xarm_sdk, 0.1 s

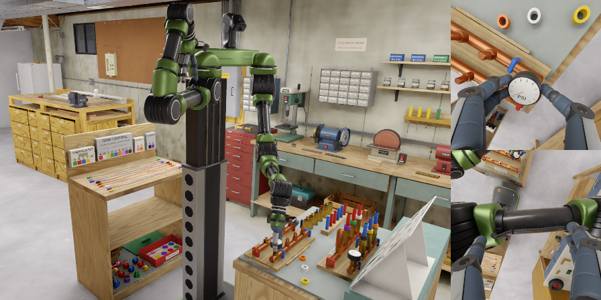R 144 -381 1643, 0 1 -100, 39 -92 0, 126, tips 0 -75 146, 12 74 147, -12 74 147. L 478 -198 979, -7 17 -98, 41 -90 -18, 44, tips 0 31 145, 12 -30 146, -12 -30 146. Base. Camera 1121 -1327 1733, -61 74 -27, 76 64 3
right.set_servo_cartesian([143.8, -381.2, 1642.5, -179.8, -0.2, 22.7])
right.set_gripper_position(850)
right.move_thumb(0.0, -74.9, 145.6)
right.move_index(11.5, 73.6, 146.7)
right.move_middle(-11.5, 73.6, 146.7)
left.set_servo_cartesian([477.8, -198.5, 979.4, -169.6, -0.2, 24.3])
left.set_gripper_position(297)
left.move_thumb(0.0, 31.4, 145.2)
left.move_index(11.5, -29.8, 146.2)
left.move_middle(-11.5, -29.9, 146.4)
base.move(0.0, 0.0, 0.0)

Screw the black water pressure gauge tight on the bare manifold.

right.set_servo_cartesian([143.6, -380.9, 1642.6, -179.8, -0.2, 22.7])
left.set_servo_cartesian([476.6, -198.4, 979.8, -169.6, -0.1, -7.6])
left.set_gripper_position(196)
left.move_thumb(0.0, 14.5, 140.2)
left.move_index(11.5, -18.0, 143.2)
left.move_middle(-11.5, -17.1, 143.4)
